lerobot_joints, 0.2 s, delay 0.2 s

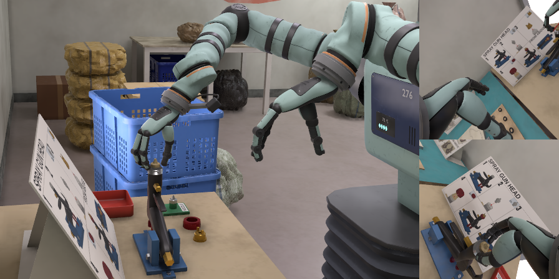R joints 102 67 -96 109 -128 56 -134, 548 -158 984, 0 0 -100, 96 29 0, 28, tips 13 19 105, 20 60 106, 5 60 105. L joints 83 80 -44 135 115 -112 111, 419 201 1111, 0 0 -100, -100 0 0, 81, tips 13 10 103, 18 -89 104, 3 -90 105. Torso joints 239. Base. Camera 762 948 1350, -27 -92 -27, -96 27 4
{"right_j1.pos": 102.0, "right_j2.pos": 66.6, "right_j3.pos": -96.2, "right_j4.pos": 109.2, "right_j5.pos": -127.8, "right_j6.pos": 56.2, "right_j7.pos": -134.3, "right_grip.pos": 35, "right_thumb_x.pos": 12.7, "right_thumb_y.pos": 19.1, "right_thumb_z.pos": 104.8, "right_index_x.pos": 19.9, "right_index_y.pos": 59.7, "right_index_z.pos": 105.6, "right_middle_x.pos": 5.2, "right_middle_y.pos": 60.3, "right_middle_z.pos": 105.3, "left_j1.pos": 82.7, "left_j2.pos": 79.5, "left_j3.pos": -44.0, "left_j4.pos": 135.3, "left_j5.pos": 114.5, "left_j6.pos": -112.5, "left_j7.pos": 111.3, "left_grip.pos": 100, "left_thumb_x.pos": 12.7, "left_thumb_y.pos": 10.3, "left_thumb_z.pos": 103.3, "left_index_x.pos": 17.8, "left_index_y.pos": -89.0, "left_index_z.pos": 104.3, "left_middle_x.pos": 3.4, "left_middle_y.pos": -89.5, "left_middle_z.pos": 105.3, "t1.pos": 239.0, "forward.pos": 0.0, "left.pos": 0.0, "turn_left.pos": 0.0}

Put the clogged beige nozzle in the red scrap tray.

{"right_j1.pos": 102.0, "right_j2.pos": 66.6, "right_j3.pos": -96.2, "right_j4.pos": 109.2, "right_j5.pos": -127.8, "right_j6.pos": 56.2, "right_j7.pos": -134.3, "right_grip.pos": 17, "right_thumb_x.pos": 12.8, "right_thumb_y.pos": 27.2, "right_thumb_z.pos": 104.8, "right_index_x.pos": 19.9, "right_index_y.pos": 50.7, "right_index_z.pos": 105.7, "right_middle_x.pos": 5.2, "right_middle_y.pos": 52.6, "right_middle_z.pos": 105.3, "left_j1.pos": 82.7, "left_j2.pos": 79.5, "left_j3.pos": -43.9, "left_j4.pos": 135.3, "left_j5.pos": 114.5, "left_j6.pos": -112.5, "left_j7.pos": 111.3, "left_grip.pos": 100, "left_thumb_x.pos": 12.7, "left_thumb_y.pos": 10.3, "left_thumb_z.pos": 103.3, "left_index_x.pos": 17.8, "left_index_y.pos": -89.0, "left_index_z.pos": 104.3, "left_middle_x.pos": 3.4, "left_middle_y.pos": -89.5, "left_middle_z.pos": 105.3, "t1.pos": 239.1, "forward.pos": -0.1, "left.pos": 0.0, "turn_left.pos": 0.0}
